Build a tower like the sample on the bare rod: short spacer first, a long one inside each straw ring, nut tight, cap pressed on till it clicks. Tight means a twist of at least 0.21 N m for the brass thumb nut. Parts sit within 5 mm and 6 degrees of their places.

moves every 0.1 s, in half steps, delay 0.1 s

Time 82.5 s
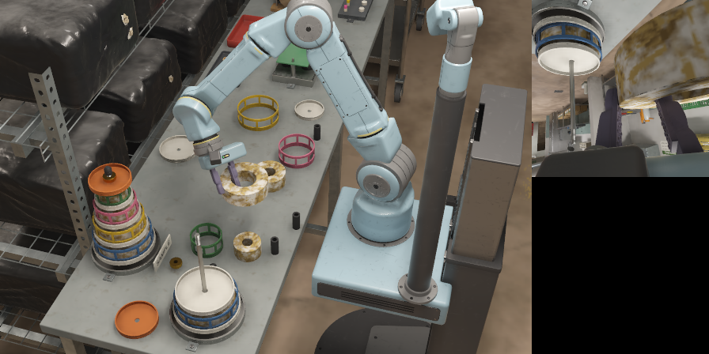C542 R467792553528582450588500548029e517702587

R462432425500514500500
R459438422500516500500
R460442420500516500500
R459452415498514501500
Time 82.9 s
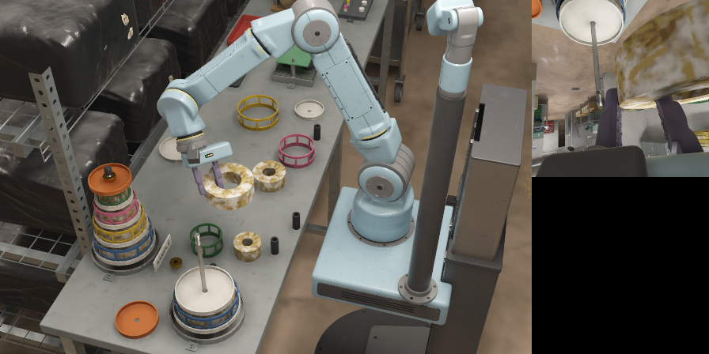C542 R459778536522582448593499537029e519700579

R456464413498514501500
R454476409500514500500
R454492409500514500500
R461506421500512500500
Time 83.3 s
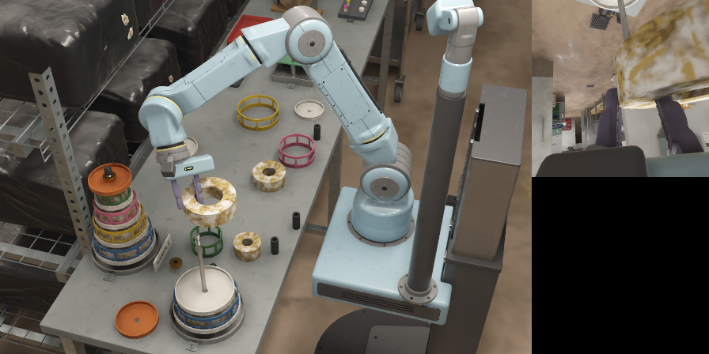C542 R449770517516582446596499527029e514702572

R469514442500508500500
R482514466
hold
hold
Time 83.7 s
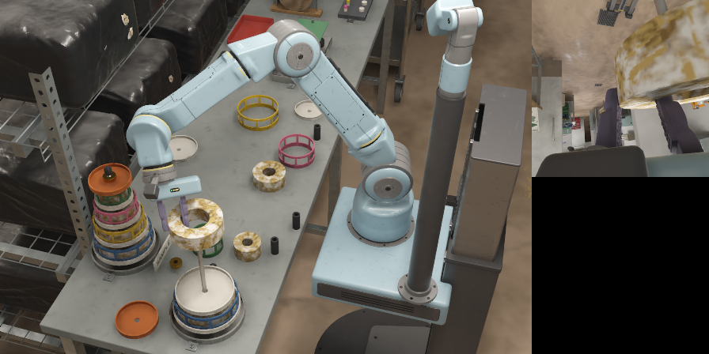C542 R443773505513582445597499522029e507706566

hold
R500502500
R500510500
R499526503500502500500
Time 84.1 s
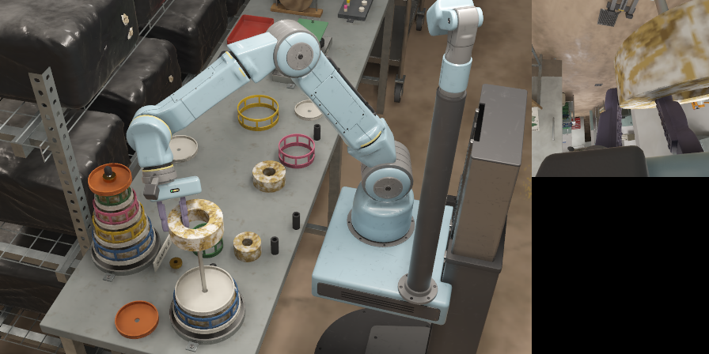C542 R443773506513582445597500522029e507706566

R499548503
R499566503e475518509
R500578500
R501582502
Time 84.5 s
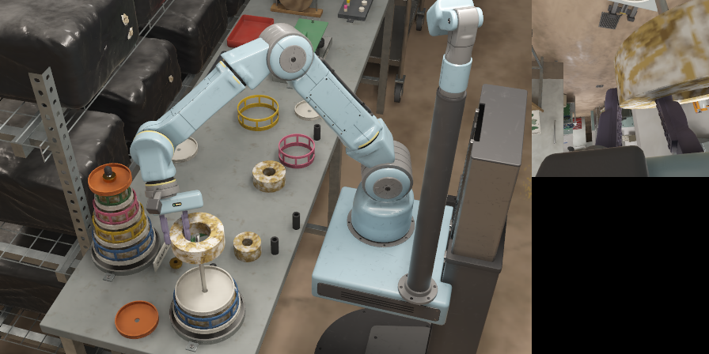C542 R443785506512582444598500522029e504708567

R502584499
R500586500
R500586500500500500500
R500582500
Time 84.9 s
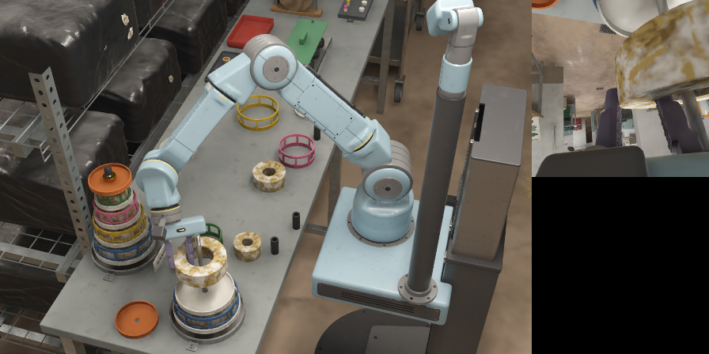C542 R443804506512582444598500522029e496715567

R500570500
R503558501
R503538501
R500524500
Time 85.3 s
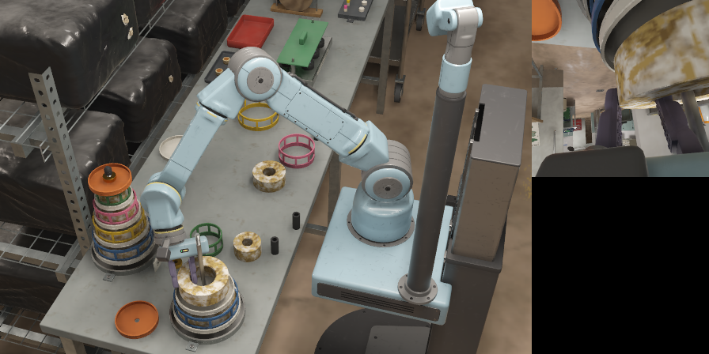C542 R443819506512582444598500522029e488722567

R500514500
hold
hold
hold
R497500499500500500510
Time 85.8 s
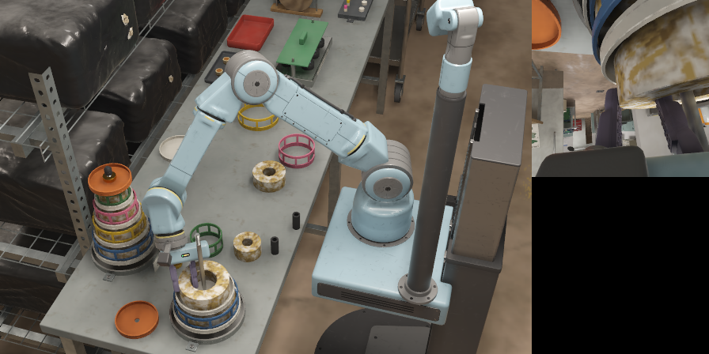C542 R443821506512582444598500522029e486724567

R496500500500500500505
R497500499
hold
hold
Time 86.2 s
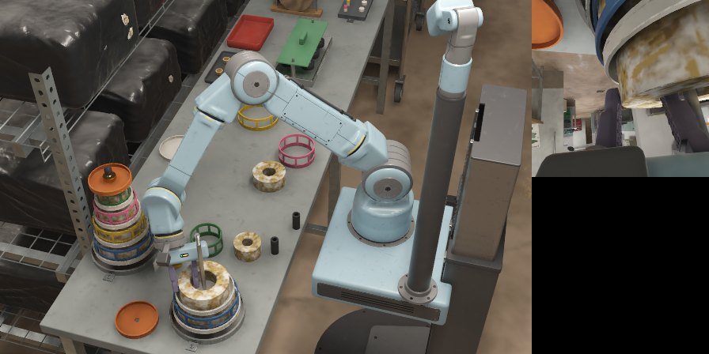C542 R443821506512582444598500522035e486724567

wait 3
R500482500
R501464502
R499460507
R497468515
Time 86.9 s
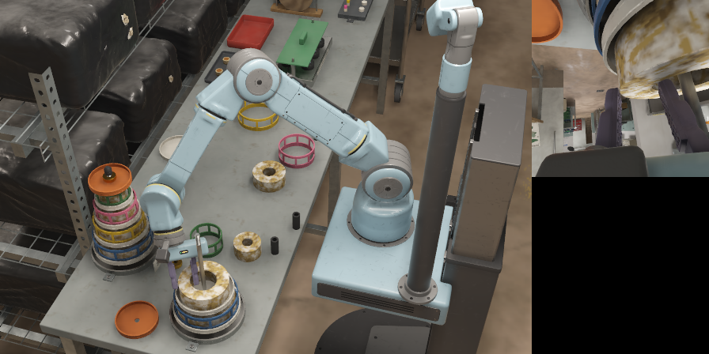C542 R443817506512582444598500522035e488722567

R497478538
R500488564500500500496e513490545
R501494588e515492558
R504496602e519490558
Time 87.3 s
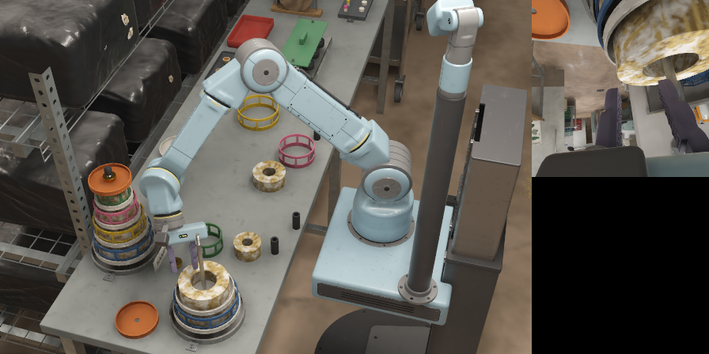C542 R443812514512582444598500522034e491719572

R511498603
R516500603
R520502605
R523502603
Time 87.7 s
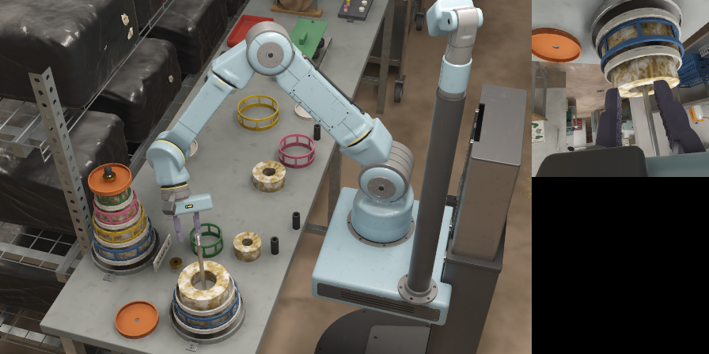C542 R445812536512582444598500522031e496716585

R525504602
R529504602
R533504600
R536504598
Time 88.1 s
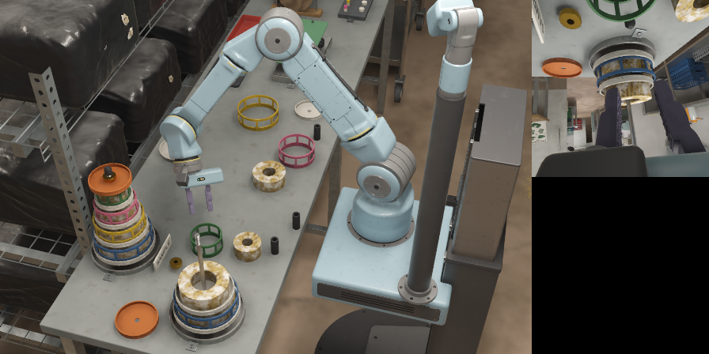C542 R450812559512582444598500522031e503714595

R540504597
R542506596e532500548
R545506594
R548506595
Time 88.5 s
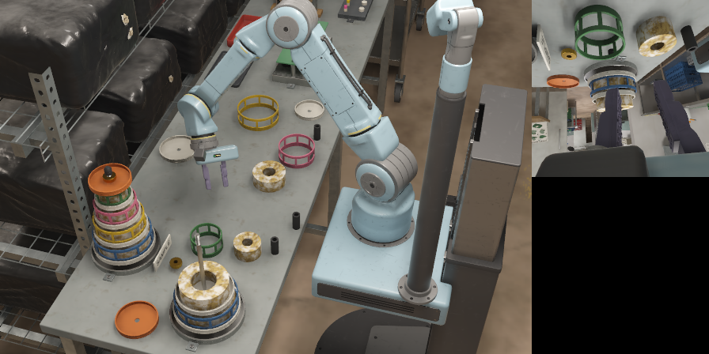C542 R459813581512582444598501522031e510713605

R551508593
R552508590
R556508588
R557508585
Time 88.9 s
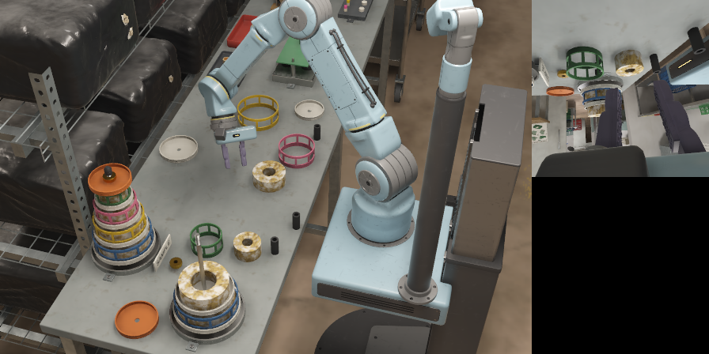C542 R471815601512582444598500522031e517713614

R559510586
R561510585
R564512582e536512542
R565512581499500498500
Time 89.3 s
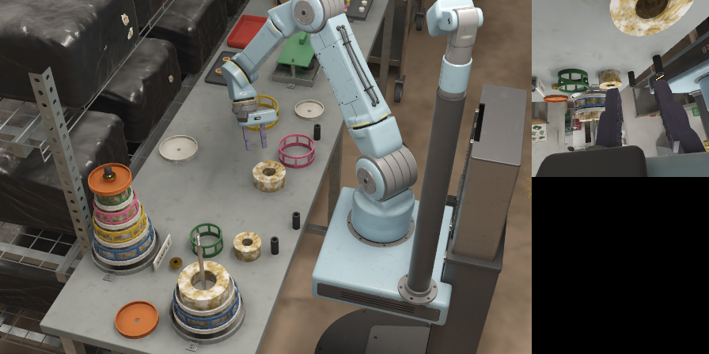C542 R484817621512582444598500522031e524715621

R565512581
R567514580
R571516578
R570516576
